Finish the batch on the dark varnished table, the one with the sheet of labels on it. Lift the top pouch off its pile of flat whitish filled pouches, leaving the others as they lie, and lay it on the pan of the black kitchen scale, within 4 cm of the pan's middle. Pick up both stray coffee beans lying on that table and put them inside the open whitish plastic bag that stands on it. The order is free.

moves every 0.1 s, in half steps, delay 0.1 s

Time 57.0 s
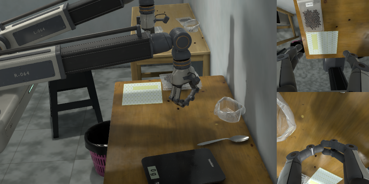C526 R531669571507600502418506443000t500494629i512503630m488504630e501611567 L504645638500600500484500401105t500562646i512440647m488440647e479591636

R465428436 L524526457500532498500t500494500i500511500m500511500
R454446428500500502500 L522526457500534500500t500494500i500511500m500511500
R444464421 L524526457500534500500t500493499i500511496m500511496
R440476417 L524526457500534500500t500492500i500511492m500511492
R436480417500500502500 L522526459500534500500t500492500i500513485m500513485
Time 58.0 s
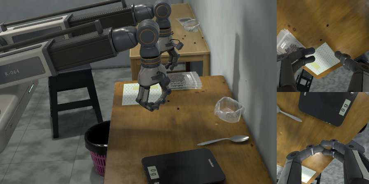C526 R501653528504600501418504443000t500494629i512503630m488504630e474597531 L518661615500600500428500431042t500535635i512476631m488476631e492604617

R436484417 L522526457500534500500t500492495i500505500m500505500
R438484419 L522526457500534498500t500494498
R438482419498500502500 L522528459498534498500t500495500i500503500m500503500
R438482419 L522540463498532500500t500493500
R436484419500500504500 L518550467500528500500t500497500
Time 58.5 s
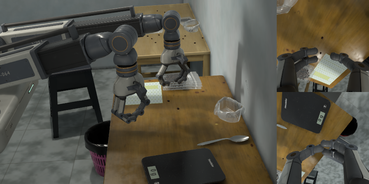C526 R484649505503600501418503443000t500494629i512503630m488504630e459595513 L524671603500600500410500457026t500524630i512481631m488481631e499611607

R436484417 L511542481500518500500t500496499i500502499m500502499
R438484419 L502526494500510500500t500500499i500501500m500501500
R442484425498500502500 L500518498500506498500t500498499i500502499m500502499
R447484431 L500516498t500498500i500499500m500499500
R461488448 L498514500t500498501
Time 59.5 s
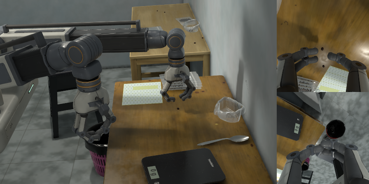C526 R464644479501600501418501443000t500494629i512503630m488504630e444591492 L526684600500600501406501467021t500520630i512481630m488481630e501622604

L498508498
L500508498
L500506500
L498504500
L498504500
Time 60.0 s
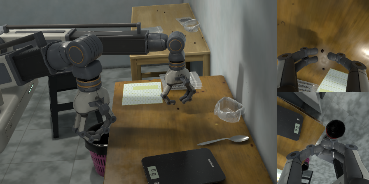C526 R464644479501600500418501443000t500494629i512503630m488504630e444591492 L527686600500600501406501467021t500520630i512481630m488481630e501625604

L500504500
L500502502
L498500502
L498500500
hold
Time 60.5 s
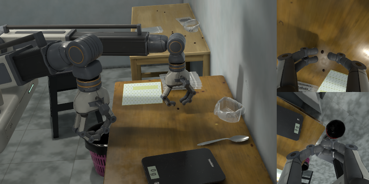C526 R464644479501600500418501443000t500494629i512503630m488504630e444591492 L527688600500600501406501467021t500520630i512481630m488481630e501626604

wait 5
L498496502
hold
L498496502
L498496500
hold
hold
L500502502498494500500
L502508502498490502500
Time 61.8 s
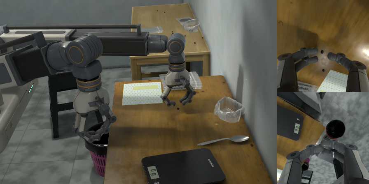C526 R464644479501600500418501443000t500494629i512503630m488504630e444591492 L527688600500600500406500465021t500520630i512481630m488481630e501626604

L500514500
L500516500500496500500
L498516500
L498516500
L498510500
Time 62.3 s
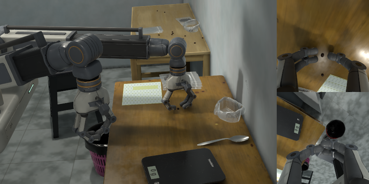C526 R464644479501600500418501443000t500494629i512503630m488504630e444591492 L527693600500600500408500462021t500520630i512481630m488481630e502630604

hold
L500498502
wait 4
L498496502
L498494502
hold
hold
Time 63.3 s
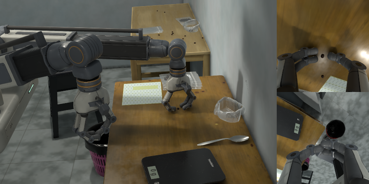C526 R464644479501600500418501443000t500494629i512503630m488504630e444591492 L527693600500600500408500462021t500520630i512481630m488481630e502630604

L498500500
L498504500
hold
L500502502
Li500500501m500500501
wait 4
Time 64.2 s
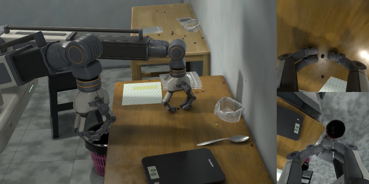C526 R464644479501600501418501443000t500494629i512503630m488504630e444591492 L527693600500600500408500462021t500520629i512482630m488482630e502631604

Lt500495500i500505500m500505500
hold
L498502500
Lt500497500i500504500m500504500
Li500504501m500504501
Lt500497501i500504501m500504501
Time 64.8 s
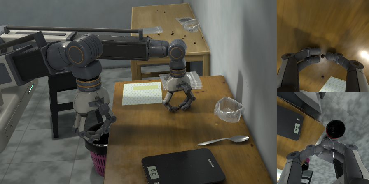C526 R464644479501600500418501443000t500494629i512503630m488504630e444591492 L527693600500600500408500462009t500514629i512488630m488488630e502631604

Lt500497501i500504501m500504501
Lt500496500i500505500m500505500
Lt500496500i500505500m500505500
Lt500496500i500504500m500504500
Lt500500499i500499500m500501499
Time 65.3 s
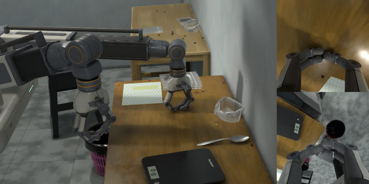C526 R464644479501600500418501443000t500494629i512503630m488504630e444591492 L527693600500600500408500462000t500509630i512495630m488493631e502631604

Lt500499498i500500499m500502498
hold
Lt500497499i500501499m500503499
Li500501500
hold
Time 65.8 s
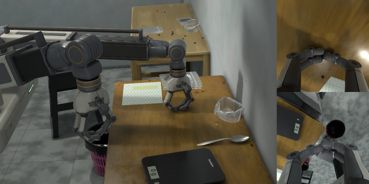C526 R464644479501600500418501443000t500494629i512503630m488504630e444591492 L527693600500600500408500462000t500509629i512495629m488492630e502631604

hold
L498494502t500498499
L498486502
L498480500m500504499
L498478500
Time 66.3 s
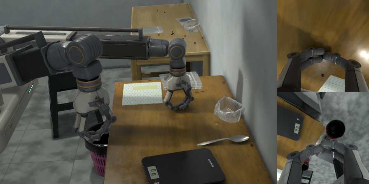C526 R464644479501600500418501443000t500494629i512503630m488504630e444591492 L527691600500600500408500462000t500509629i512495629m488492631e502629604

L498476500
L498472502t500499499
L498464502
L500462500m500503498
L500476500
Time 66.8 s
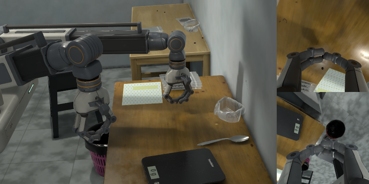C526 R464644479501600500418501443000t500494629i512503630m488504630e444591492 L527683600500600500408500462000t500510629i512495629m488493631e502622604

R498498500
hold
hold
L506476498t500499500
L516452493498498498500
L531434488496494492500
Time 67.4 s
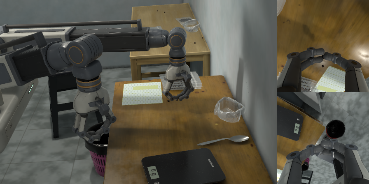C526 R464644479501600500418501443000t500494629i512503630m488504630e444591492 L528679600500600500408500462000t500510629i512495629m488493631e503617604

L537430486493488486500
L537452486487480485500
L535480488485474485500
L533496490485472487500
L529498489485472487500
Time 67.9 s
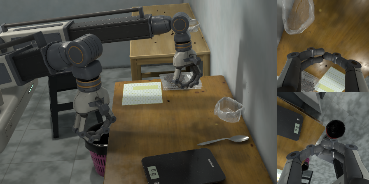C526 R464644479501600500418501443000t500494629i512503630m488504630e444591492 L538668596513599491416506446000t500510630i512495629m488493631e506610605

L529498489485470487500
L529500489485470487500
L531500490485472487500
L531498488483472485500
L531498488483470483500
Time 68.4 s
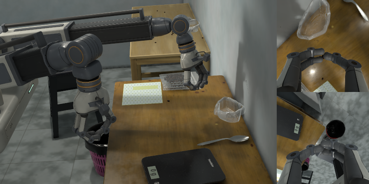C526 R464644479501600500418501443000t500494629i512503630m488504630e444591492 L549668592530594481437505423000t500510630i512496629m488493631e505613607

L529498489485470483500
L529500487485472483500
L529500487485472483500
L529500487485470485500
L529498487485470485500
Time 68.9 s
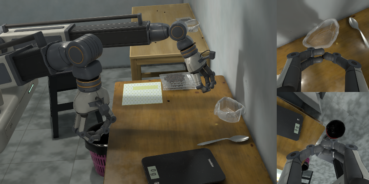C526 R464644479501600500418501443000t500494629i512503630m488504630e444591492 L557669588548585480461500408000t500510630i512496629m488493631e503618605

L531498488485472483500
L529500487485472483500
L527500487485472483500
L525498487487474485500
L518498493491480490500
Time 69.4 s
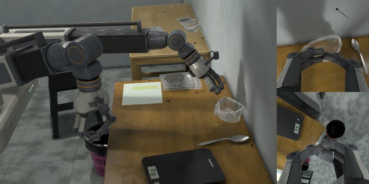C526 R464644479501600500418501443000t500494629i512503630m488504630e444591492 L565669585564575483484491402000t500510630i512496629m488493631e501623600

L512498495492488492500
L506498496496494496500
L500498500
hold
hold
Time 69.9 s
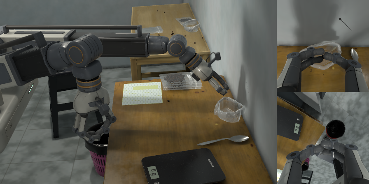C526 R464644479501600500418501443000t500494629i512503630m488504630e444591492 L568669584568571485492487401000t500510630i512496629m488493631e501625598

L500514498
L504534494
L506544492
L504544494
L502540494
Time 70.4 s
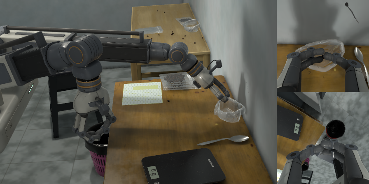C526 R464644479501600500418501443000t500494629i512503630m488504630e444591492 L569678582568571485491488401000t500510630i512496629m488493631e503633597

L502532494
L502516498
hold
L498498502
hold
Lt500498499m500502499
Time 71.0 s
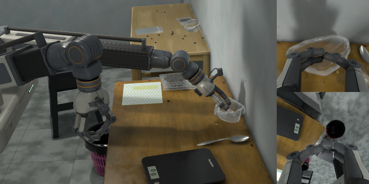C526 R464644479501600500418501443000t500494629i512503630m488504630e444591492 L570683582568571485491487401000t500510630i512496629m488493631e503637596

Lt500501500i500496501m500499500
Lt500506500i500490501m500493500
Lt500510501i500487501m500489500
Lt500508500m500490500
Li500494500
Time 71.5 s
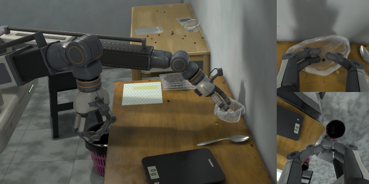C526 R464644479501600500418501443000t500494629i512503630m488504630e444591492 L570683582568572485491488401017t500518630i512484631m488484631e503637596

hold
hold
hold
hold
L492474502
L484450505500502500500
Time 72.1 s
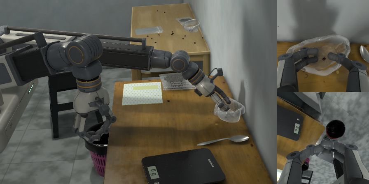C526 R464645479501600501418501443000t500494629i512503630m488504630e444591492 L569680582568572485491488401022t500520630i512481630m488481631e503636596

L471430511502504502500
L461424518504508506500
L453444528509516510500
L450476536513522517500
L452494538515526519500
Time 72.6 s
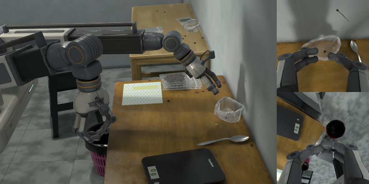C526 R464644479501600501418501443000t500494629i512503630m488504630e444591492 L559668588560578483481493402022t500520630i512481630m488481631e497621603

L452498538515526519500
L452502538515526521500
L454502540515526521500
L454500538515526519500
L452500538515526519500
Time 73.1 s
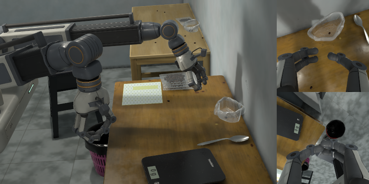C526 R464644479501600501418501443000t500494629i512503630m488504630e444591492 L544669599539590482456502410022t500520630i512481630m488481631e495615612

L452502538515526521500
L452502536515526521500
L454502536515526519500
L454502538515526519500
L452502538515526521500
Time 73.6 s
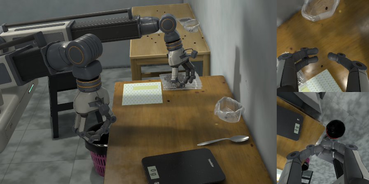C526 R464644479501600500418501443000t500494629i512503630m488504630e444591492 L532671608520597488436503423022t500520630i512481630m488481631e495613617

L452504536515526521500
L454514534515524519500
L458530534515522517500
L469548524511518513500
L479560515506512508500
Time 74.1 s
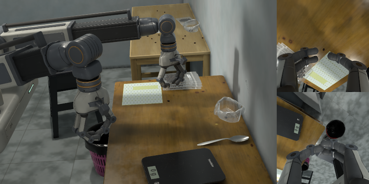C526 R464644479501600500418501443000t500494629i512503630m488504630e444591492 L520680617501600499420500440022t500520630i512481630m488481631e494618619

L490556507
L496542504502500502500
L498522500
L500508500
L500500500
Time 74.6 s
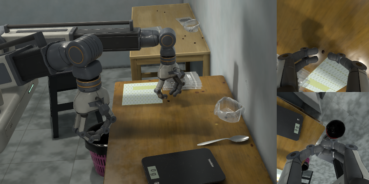C526 R464644479501600500418501443000t500494629i512503630m488504630e444591492 L519688618500600500420500440022t500520630i512481630m488481631e494626619

hold
hold
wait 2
L498504500500496500500
L496510498500494500500
L496514498500494498500
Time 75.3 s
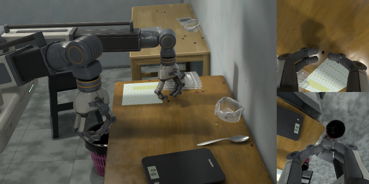C526 R464644479501600500418501443000t500494629i512503630m488504630e444591492 L519689617500600500421500438022t500520630i512481630m488481631e494627619

L498516500
L498516500
L498514500
L498508500
hold
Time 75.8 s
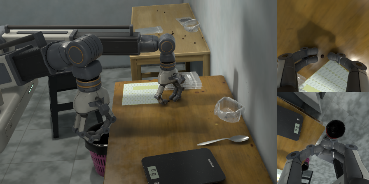C526 R464644479501600500418501443000t500494629i512503630m488504630e444591492 L519693617501600500422501437021t500520629i512482631m488481630e493631619

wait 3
Li500500501
Lm500500501
hold
Lt500500501
hold
hold
L500498502
L500494502
hold
L498496502
L498500502
L498504500
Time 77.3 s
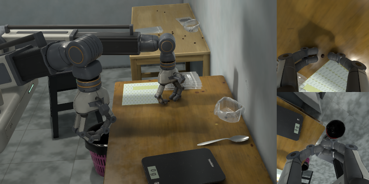C526 R464644479501600500418501443000t500494629i512503630m488504630e444591492 L519693618500600500422500437022t500520630i512481631m488481631e493630619

L498504500
Lt500500499
Li500500499
hold
L498504500
hold
Lt500500501i500500501
hold
hold
L498498500m500499501
L498494500
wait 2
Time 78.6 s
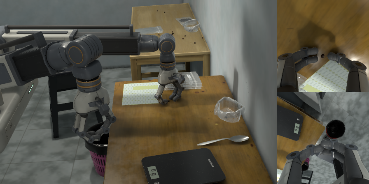C526 R464644479501600500418501443000t500494629i512503630m488504630e444591492 L519693617500600500422500437022t500520630i512482631m488481631e493630619

L500500500
L500504500
L498504500m500501500
L498504500
hold
hold
Li500499500
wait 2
Lt500495500i500505500m500505500
hold
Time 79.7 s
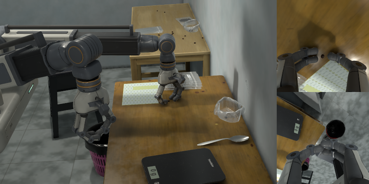C526 R464644479501600500418501443000t500494629i512503630m488504630e444591492 L519693617501600500422500437019t500519629i512482630m488483630e493631619

Lm500505500
Lt500497501i500504501m500504501
Li500504501m500504501
Lt500497500i500505500m500504500
Lt500497500i500505500m500505500
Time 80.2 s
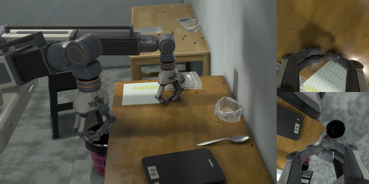C526 R464644479501600500418501443000t500494629i512503630m488504630e444591492 L519693617501600500422500437008t500514629i512488631m488489630e493631619

Lt500496500i500505500m500505500
Li500504501m500504501
Lt500496501i500504501m500504501
Lt500500499i500499500m500500499
Lt500499498i500500498m500502498
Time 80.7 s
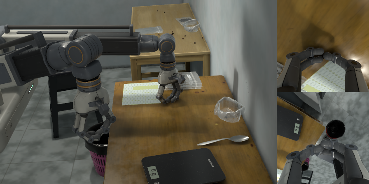C526 R464644479501600500418501443000t500494629i512503630m488504630e444591492 L519693617501600500422500437000t500509630i512495631m488494631e493631619

Li500500499
Lt500498499i500501500m500503499
Li500502500m500503500
hold
hold
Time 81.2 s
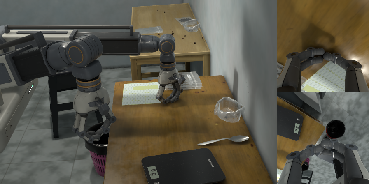C526 R464644479501600500418501443000t500494629i512503630m488504630e444591492 L519693617501600500422500437000t500510628i512496629m488494629e493631619

L498494500
L498486500
L498482500
L498478502t500498499
L498476502
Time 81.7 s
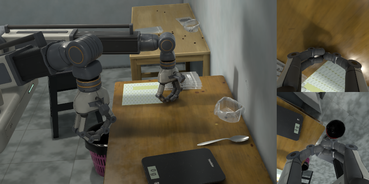C526 R464644479501600500418501443000t500494629i512503630m488504630e444591492 L519691617500600500422500437000t500510629i512496629m488494630e493628619

L500472500i500499501m500502499
L500466500t500498500
L498462500
L498476502
Lt500499499
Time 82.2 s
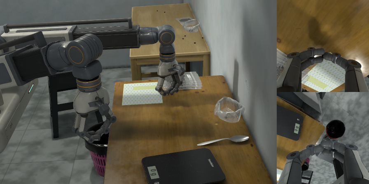C526 R464644479501600500418501443000t500494629i512503630m488504630e444591492 L519683617501600500422500437000t500509629i512496630m488493631e493622619

hold
L498496500
L500494498
L506476494
L515456489
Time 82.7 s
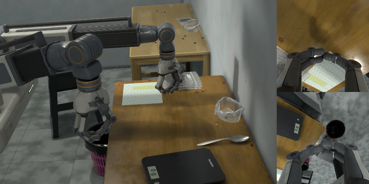C526 R464644479501600500418501443000t500494629i512503630m488504630e444591492 L519682617500600500422500437000t500510629i512496630m488494631e494620619

L529442477496494496500
L542438470492488492500
L546456466489482485500
L548482466487478481500
L546496466485474479500
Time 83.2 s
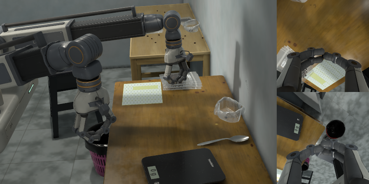C526 R464644479501600500418501443000t500494629i512503630m488504630e444591492 L531669609511599493431502428000t500510629i512496630m488494631e499611615

L544500468485474479500
L542500468485474479500
L544500468483474479500
L544498468483476479500
L544498468485476479500
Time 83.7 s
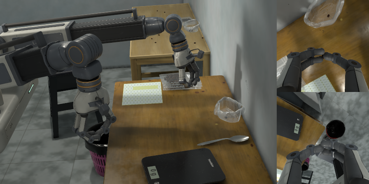C526 R464644479501600500418501443000t500494629i512503630m488504630e444591492 L544670600532593484451502413000t500510629i512496630m488494631e500614612

L542500466485474479500
L542500466485474479500
L544500468485476477500
L544500468485476477500
L542500466485474479500
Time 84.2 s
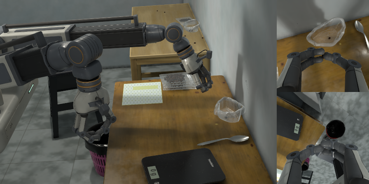C526 R464644479501600500418501443000t500494629i512503630m488504630e444591492 L557670590553583482473496404000t500510629i512496630m488494631e500620605

L542502468485474479500
L540506470485478481500
L535516476489482485500
L525532485493488490500
L516544491
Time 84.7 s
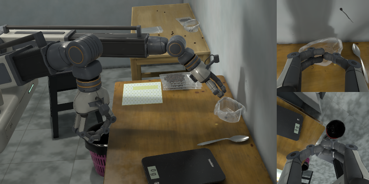C526 R464644479501600500418501443000t500494629i512503630m488504630e444591492 L568673583567572484490488401000t500510629i512496630m488494631e502629598

L510546497
L506536498
L502520500
hold
hold
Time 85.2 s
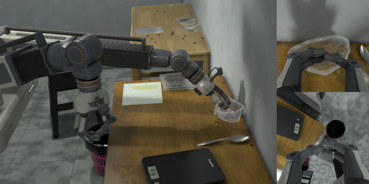C526 R464644479501600500418501443000t500494629i512503630m488504630e444591492 L570683582568571484490488401000t500510629i512496630m488494631e503637597

hold
Lt500499500m500501499
Lt500499500m500501500
Lt500502500i500498500m500498500
Lt500503500i500497500m500497500
Lt500505500i500495500m500496500
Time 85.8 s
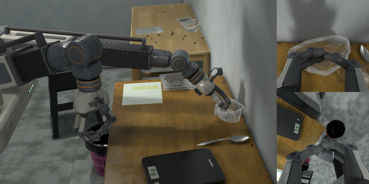C526 R464644479501600500418501443000t500494629i512503630m488504630e444591492 L570683582568571484490488401000t500511629i512495630m488493631e503637597

Lt500508500i500490500m500491500
Lt500507500i500489501m500491500
Lm500493500
hold
Li500498500
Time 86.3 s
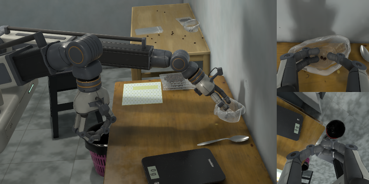C526 R464644479501600500418501443000t500494629i512503630m488504630e444591492 L570683582568571484490488401020t500519629i512483631m488483631e503637597

hold
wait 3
L492478502
L486458503
L480440505
L478434507
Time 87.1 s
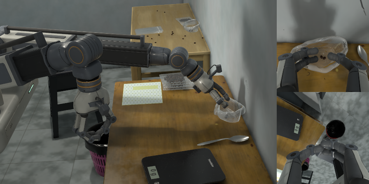C526 R464644479501600500418501443000t500494629i512503630m488504630e444591492 L568677583568571484490488401021t500520629i512482631m488482631e501631598

L482442505
L488460503
L494478502
L496492502
hold
